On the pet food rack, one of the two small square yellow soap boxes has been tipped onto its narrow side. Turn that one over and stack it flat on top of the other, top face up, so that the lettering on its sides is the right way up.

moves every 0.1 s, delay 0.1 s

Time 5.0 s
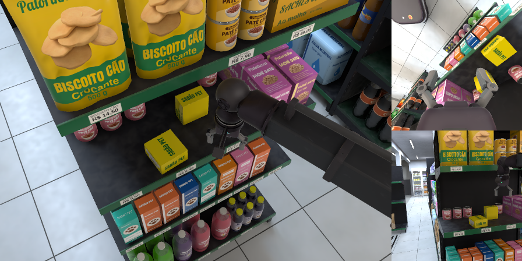C554 R521698382500600500403500526070e540649366

hold
R500502500
R500506500e500506500
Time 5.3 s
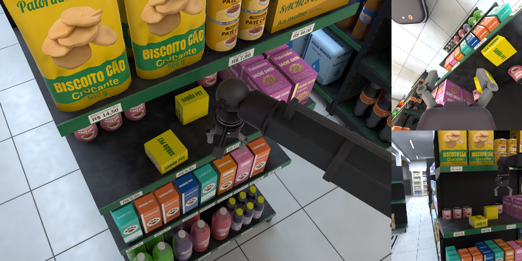C554 R521698382500600500403500526070e540649366

R500512500e500512500
R500519500e500518500
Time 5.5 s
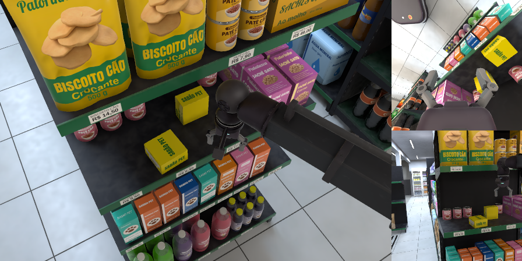C554 R521700382500600500403500526070e540650366

R500524500e500521500
R500528500e500522500
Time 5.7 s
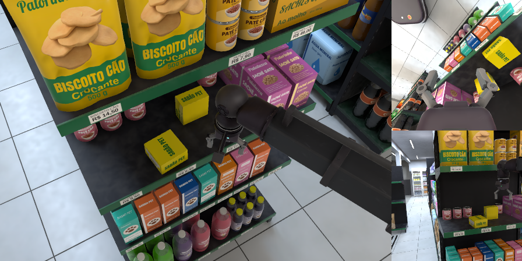C554 R521705382500600500403500526070e540657366

R500528500e500522500
R500528500e500522500
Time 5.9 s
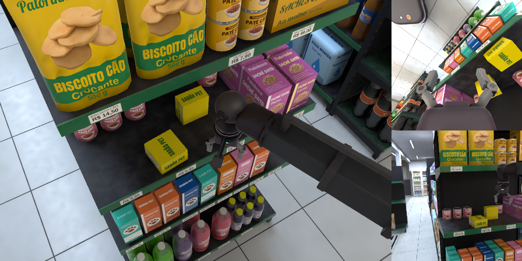C554 R521709382500600500403500526070e540659366

R500528501e500521500
R500528501e500521500
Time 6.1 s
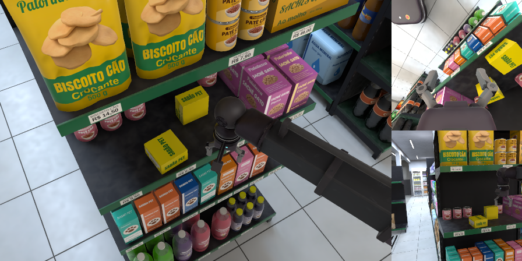C554 R521714382500600500403500526070e540664366

R500528500e500521500
R500528500e500522500
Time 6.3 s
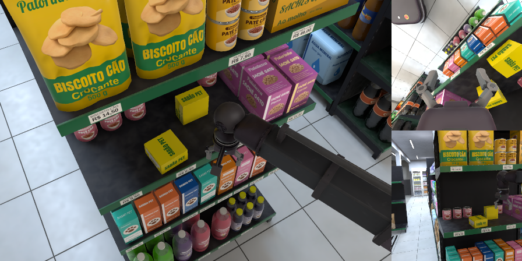C554 R521719383500600500403500526070e540669367

R500528500e500521500
R500528500e500521500
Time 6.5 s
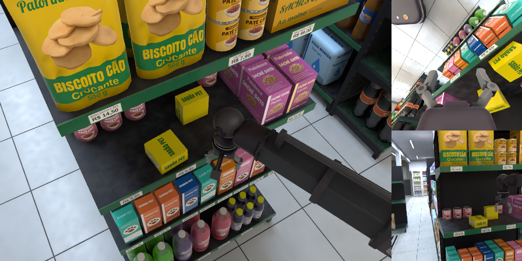C554 R521724382500600500403500526070e540674366

R501528500e500522500
R501528500e500522500
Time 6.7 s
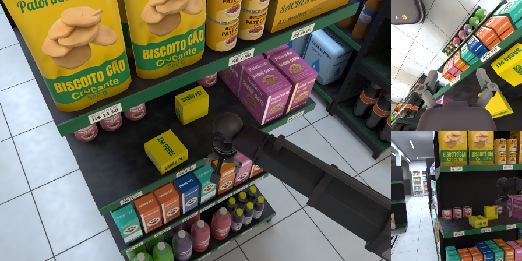C554 R521730382500600500403500526070e540682366

R500525500e500522500
R500520500e500520500
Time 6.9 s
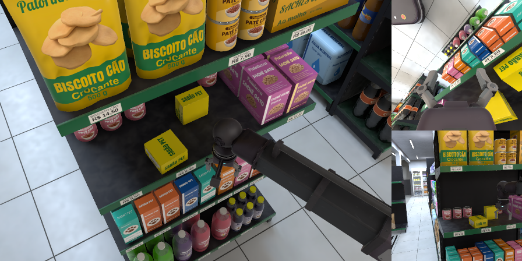C554 R521734382500600500403500526070e540684366

R500512500e500513500
hold
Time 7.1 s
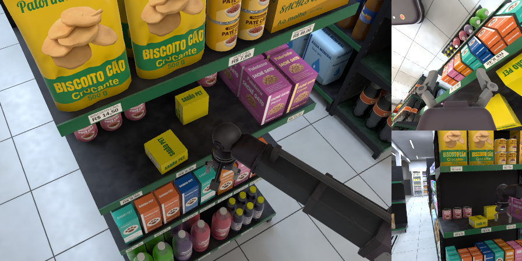C554 R521738382500600500403500526070e540689366

hold
R499499503502501503500
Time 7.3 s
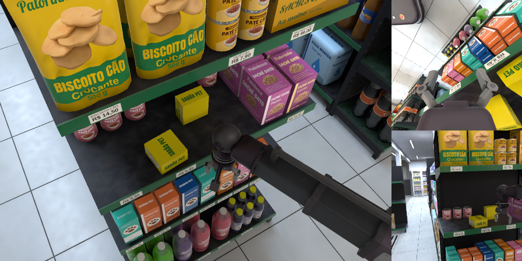C554 R521738382500600500403500526070e540690366

R499500506505502507500
R499499508508504510500
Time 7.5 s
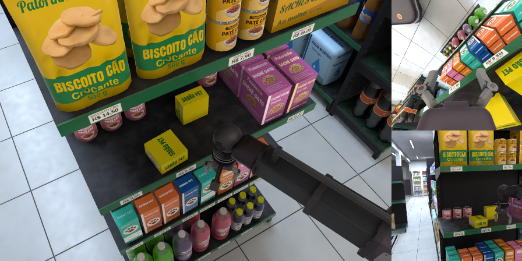C554 R520738383497600502404496527070e541690366

R498496510509505512500
R498494513509506513500
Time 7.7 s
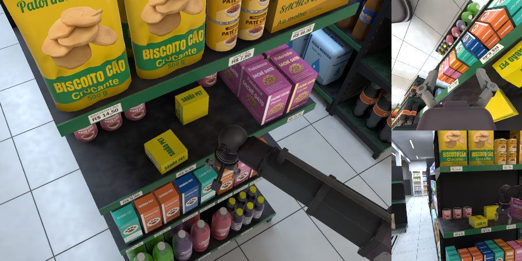C554 R520738386486598511406484530070e546690364

R498493516509506514500
R498492519509508514500
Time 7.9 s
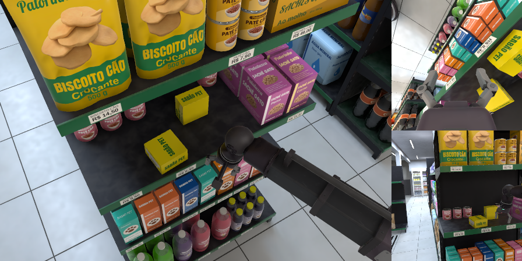C554 R519736389477596518410472533070e549690364

R498492523507510512500
R497495529503513508500
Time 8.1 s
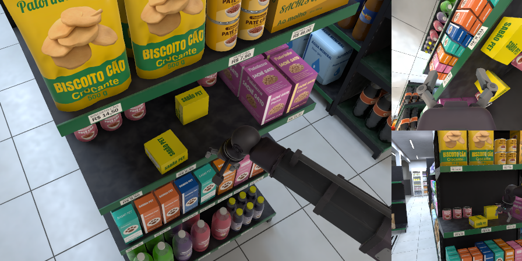C554 R519734394470592525416462538070e552690365

R496498534499515506500
R495499537497516505500
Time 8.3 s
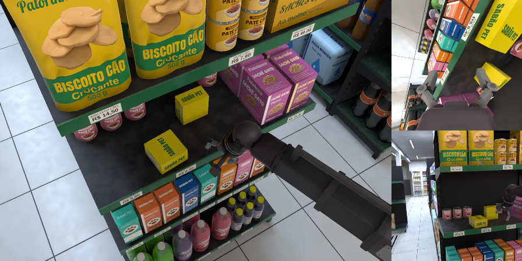C554 R518734402469591528422459547070e552690371

R495499537497516506500
R495496535499515508500
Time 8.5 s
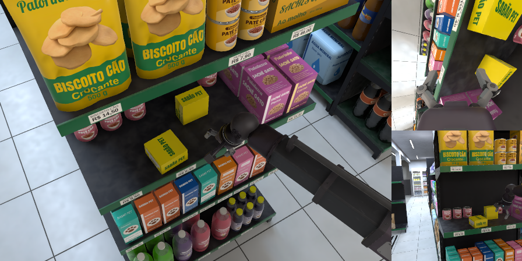C554 R517734408469590529428457555070e551690374

R495494532500513510500
R494493531499512511500
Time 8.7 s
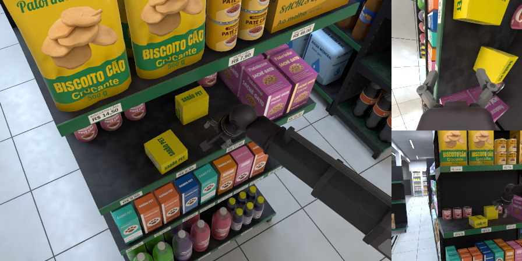C554 R516732417465588533440452564070e550690383

R494495530497512512500
R493496527494511511500
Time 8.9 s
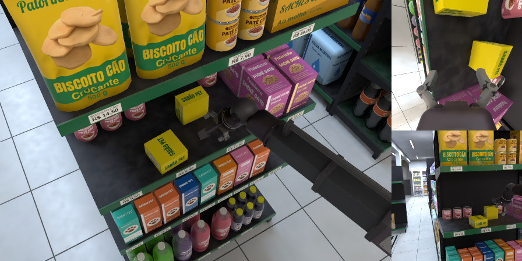C554 R515731422462586534448449569070e550690385

R494497524492509509500
R495498521492507508500
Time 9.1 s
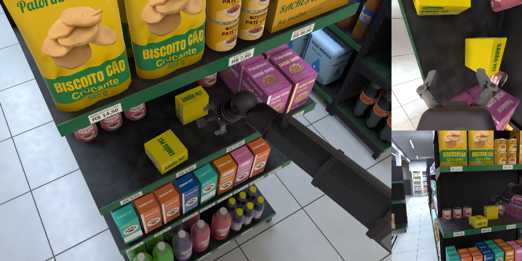C554 R513731429457584532460450577070e550690394

R495499517493506507500
R496499514494505505500
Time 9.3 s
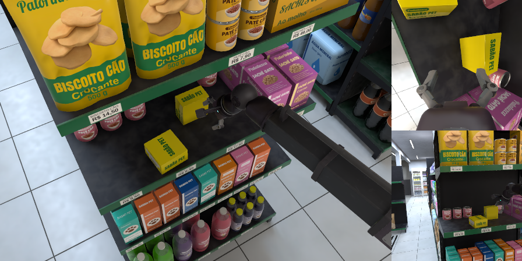C554 R512731433454583530467452581070e550690399

R497499510495504504500
R499499505
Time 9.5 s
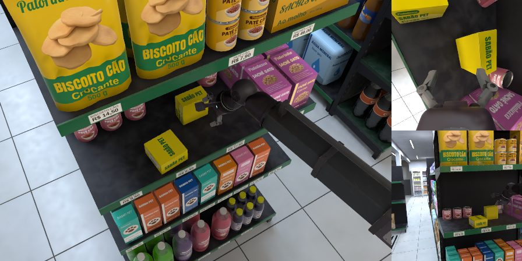C554 R511730435452583528470454584070e550690401

hold
hold
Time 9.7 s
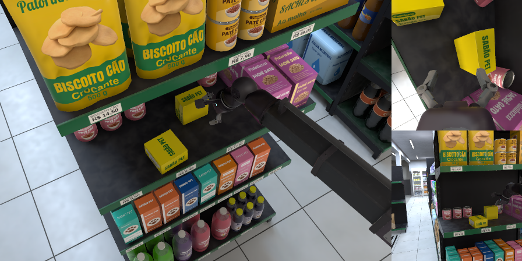C554 R511730436452583528471455585070e550690403

R493500509498498501500
R486500519496496502500
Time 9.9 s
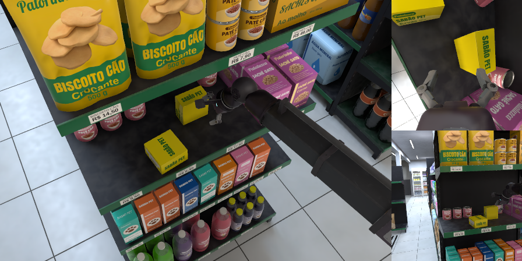C554 R510730437451583526471456585070e550690405

R482501525494494503500
R480500526492493504500
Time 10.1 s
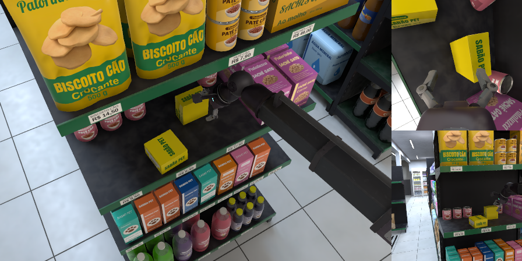C554 R507730441449583522469458585070e548690408

R482498522491492504500
R485497517490491504500
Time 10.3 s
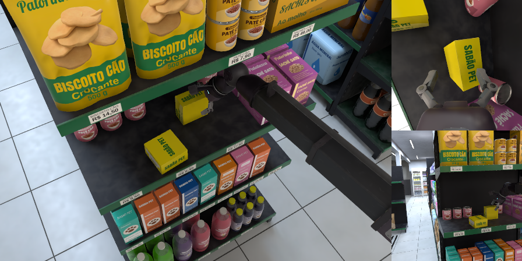C554 R502730448445582512464464586070e544690422

R489497511489492503500
R492497507488493502500
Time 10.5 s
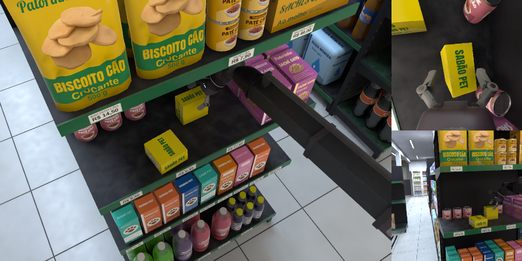C554 R499730450442582501459470586070e542690429

R494499503489495500500
R495502501490496496500
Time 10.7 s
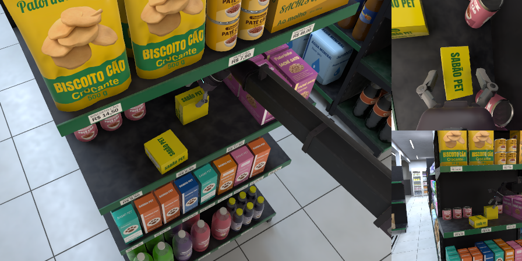C554 R498729451442581492456477587070e540690435

R497505499491496493500
R498506499493497491500
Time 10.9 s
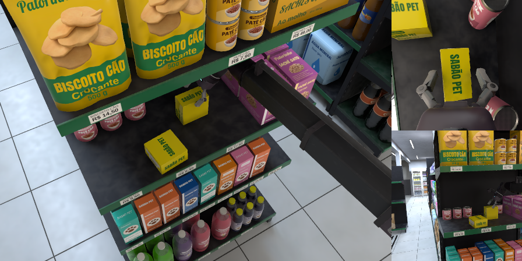C554 R497730451445583486453484587070e539690437

R499507500496498490500
R499507500498499491500
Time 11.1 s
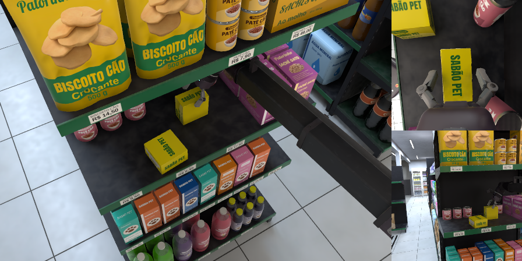C554 R497731451452585481450491586070e536690439

R500506500499500492500
R501504501499500493500
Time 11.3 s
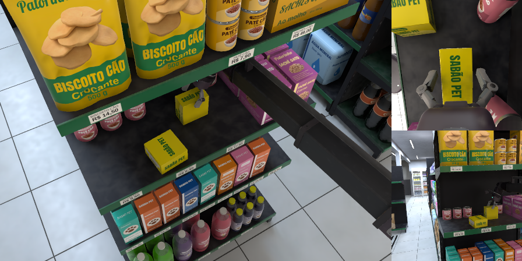C554 R497733451459589480449496586070e531690441

R501503501500500494500
R502503501500500495500
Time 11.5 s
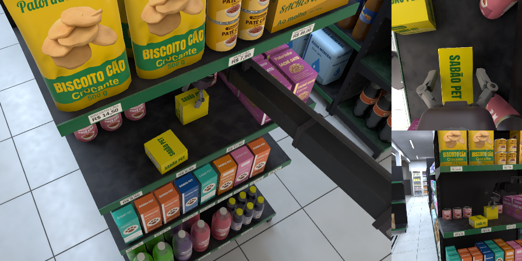C554 R497734451463591479449499586070e530690441

hold
hold
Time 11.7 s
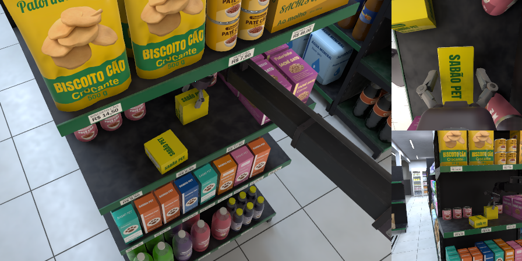C554 R497734451465591479449500586070e529690441

R500500500500500500482
hold
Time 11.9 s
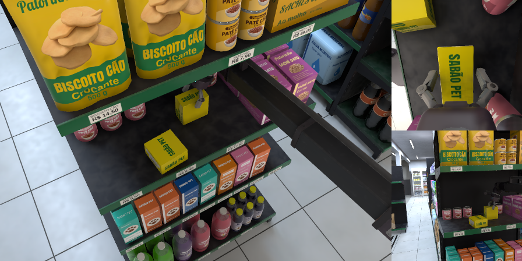C554 R497734451465591479449500586069e529690441

hold
hold
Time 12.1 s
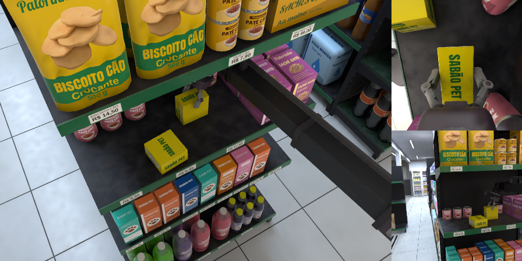C554 R497734451465591479449500586055e529690441

hold
hold
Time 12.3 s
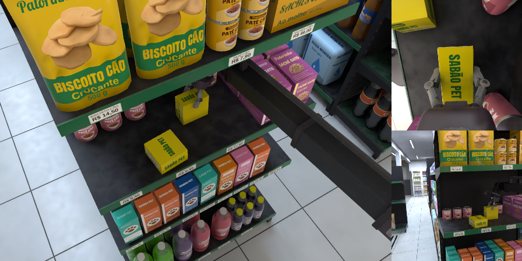C554 R497734451465591479449500586055e529690441

R500497500499500504496
R499493499497501509500
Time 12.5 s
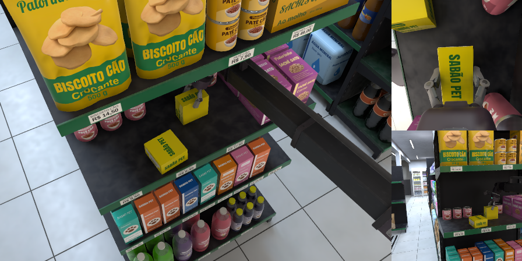C554 R497734451464591479449500586055e529690441

R499489496498501513500
R499487493500500515500
